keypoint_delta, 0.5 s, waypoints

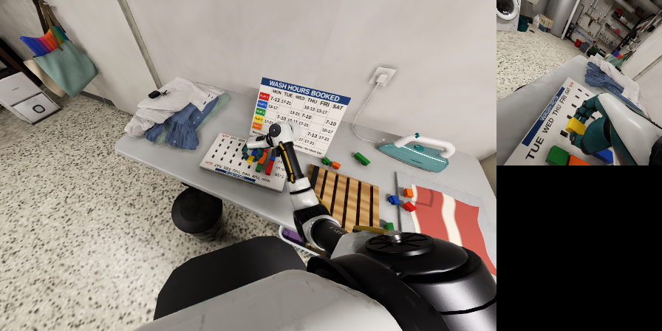R 21 592 463, -16 99 -4, -93 -14 34, 19, tips 16 31 124, 24 65 125, 7 64 125, -10 42 56, -22 42 51. Base. Head -17 52. Camera 1419, 1 81 58, 100 -1 0

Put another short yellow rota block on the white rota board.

R498512497483498511509501499t501517495i499492498m499490496r500500500l500500500 B500500500 E500499
